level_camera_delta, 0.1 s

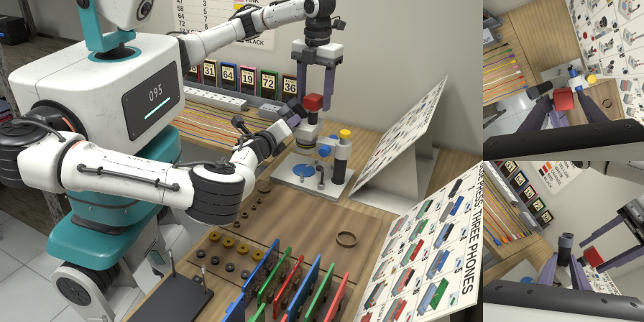R 136 507 959, 50 13 85, 64 -72 -27, 30. L 194 448 966, 3 100 -1, 74 -3 -68, 70. Base. Camera 1503, -1 55 83, 100 2 0

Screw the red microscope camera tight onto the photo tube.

R500499500500500500487 L500500500500500500460 B500500500
